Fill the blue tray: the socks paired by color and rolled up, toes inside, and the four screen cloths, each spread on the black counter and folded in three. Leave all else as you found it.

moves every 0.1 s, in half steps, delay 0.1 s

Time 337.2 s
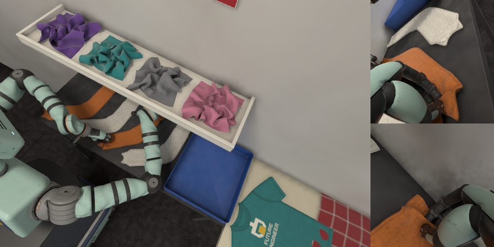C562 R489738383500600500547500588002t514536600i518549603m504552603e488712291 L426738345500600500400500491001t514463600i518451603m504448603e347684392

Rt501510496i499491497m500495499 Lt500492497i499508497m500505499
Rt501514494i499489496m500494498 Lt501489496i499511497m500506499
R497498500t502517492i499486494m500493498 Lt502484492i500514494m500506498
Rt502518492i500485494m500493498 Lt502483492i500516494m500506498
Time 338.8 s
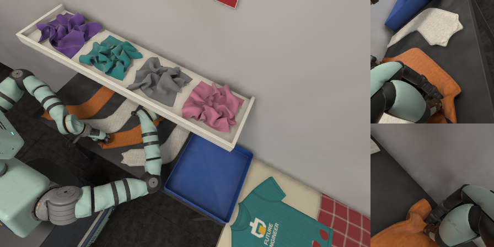C562 R489738384500600500547500588000t510539601i515545604m503548604e488711291 L426738345500600500400500491000t513460601i518453605m503455604e347684392

R496482498503500497500i501484492m501490496 L494484500
R493468498506500498500 L492470499
R490462498506500498500t505520489 L489464499
R489458496507500496500 L489460499m501508496
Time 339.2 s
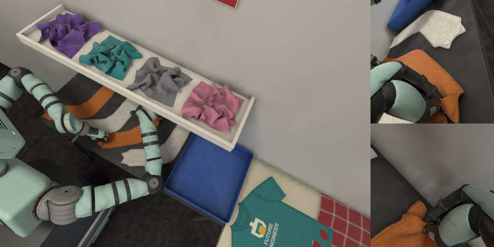C562 R488733383501600503547497588000t511539601i517544604m502547604e488710290 L425733345500600500400500491000t512459600i518453605m503455604e346680392

R485450497509500495500t505521489i499484492 L486452502
R482442500510500494500 L483442501
R479438500510500494500 L481438503
R477438501512500493500i499483492 L480438501
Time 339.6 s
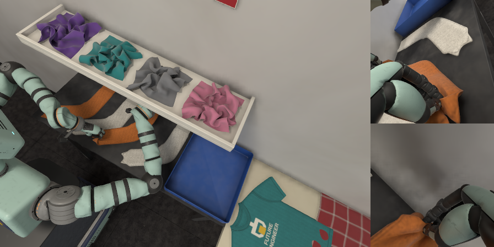C562 R485722384506599511547488588000t511539601i517545604m502547605e489706290 L422722346500600500400500491000t512459600i518453605m504455604e342672392

R477436501512500493500m502490495 L480438501
R479438500512500495500i499483491 L481438503
R479438500512500495500t506522488i499483491 L481438503
R480444498510500494500 L483444501
